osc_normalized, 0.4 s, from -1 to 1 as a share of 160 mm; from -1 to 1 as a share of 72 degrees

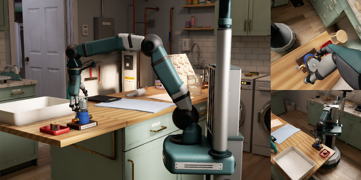R 536 -115 122, -19 -57 -80, 26 75 -60, 83, tips 15 -2 124, 21 96 126, 4 96 125. Base. Camera 187 1521 425, 6 -99 -15, -100 -6 0

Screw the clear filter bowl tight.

[-0.013, -0.008, 0.001, 0.001, 0.000, 0.654, -0.74, 0.000, 0.000, 0.000, 0.000, 0.000, 0.000, 0.000, 0.000, 0.000, 0.000, 0.000, 0.000]
